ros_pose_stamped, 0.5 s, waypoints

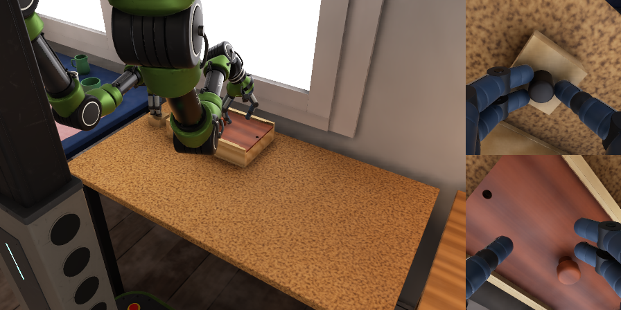R 616 -25 141, -2 5 -100, -78 62 4, 52, tips 0 -35 146, 12 34 146, -12 34 147. L 602 335 54, 0 0 -100, 87 50 -1, 18, tips 0 18 145, 12 -17 147, -12 -18 146. Base. Camera -377 -662 863, 67 44 -60, 55 -83 0
right_pose: {position: {x: 0.6155, y: -0.0255, z: 0.1414}, orientation: {x: -0.434, y: 0.901, z: 0.026, w: 0.003}}
right_gripper: {position: 0.0522}
right_thumb: {thumb_x: 0.0000, thumb_y: -0.0352, thumb_z: 0.1458}
right_index: {index_x: 0.0115, index_y: 0.0340, index_z: 0.1464}
right_middle: {middle_x: -0.0115, middle_y: 0.0342, middle_z: 0.1465}
left_pose: {position: {x: 0.6019, y: 0.3354, z: 0.0541}, orientation: {x: -0.500, y: -0.866, z: 0.003, w: 0.001}}
left_gripper: {position: 0.0184}
left_thumb: {thumb_x: 0.0000, thumb_y: 0.0179, thumb_z: 0.1454}
left_index: {index_x: 0.0115, index_y: -0.0168, index_z: 0.1466}
left_middle: {middle_x: -0.0115, middle_y: -0.0185, middle_z: 0.1461}
base: {forward: 0.0000, left: 0.0000, turn_left: 0.000}

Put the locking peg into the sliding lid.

right_pose: {position: {x: 0.5686, y: -0.1580, z: 0.1455}, orientation: {x: -0.433, y: 0.901, z: 0.025, w: 0.001}}
right_gripper: {position: 0.0555}
right_thumb: {thumb_x: 0.0000, thumb_y: -0.0365, thumb_z: 0.1458}
right_index: {index_x: 0.0115, index_y: 0.0355, index_z: 0.1464}
right_middle: {middle_x: -0.0115, middle_y: 0.0364, middle_z: 0.1465}
left_pose: {position: {x: 0.6024, y: 0.3349, z: 0.0574}, orientation: {x: -0.500, y: -0.866, z: 0.003, w: 0.001}}
left_gripper: {position: 0.0001}
left_thumb: {thumb_x: 0.0000, thumb_y: 0.0119, thumb_z: 0.1440}
left_index: {index_x: 0.0115, index_y: -0.0111, index_z: 0.1452}
left_middle: {middle_x: -0.0115, middle_y: -0.0152, middle_z: 0.1454}
base: {forward: 0.0001, left: 0.0000, turn_left: 0.000}
